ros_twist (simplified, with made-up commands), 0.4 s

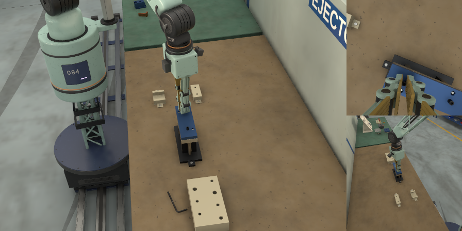R 789 376 996, 0 0 -100, 99 11 0, 8. Base. Camera 1993 100 1944, -77 15 -62, 25 97 -7

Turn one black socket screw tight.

twist: {linear: {x: 0.001, y: 0.000, z: 0.000}, angular: {x: 0.01, y: -0.01, z: -1.50}}
gripper: {position: 0.000}
cmd_vel: {linear: {x: 0.000, y: 0.000}, angular: {z: 0.000}}
